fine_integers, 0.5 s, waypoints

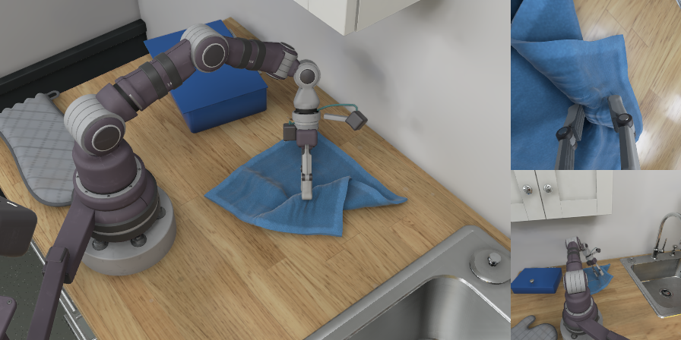R 290 108 43, 8 -49 -87, 13 -86 50, 26. Camera 352 -636 902, -13 66 -74, 99 16 -3
29042,10837,4318,26142,1924,587,2618

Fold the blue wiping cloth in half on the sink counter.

29936,9646,7216,27066,3905,491,3516
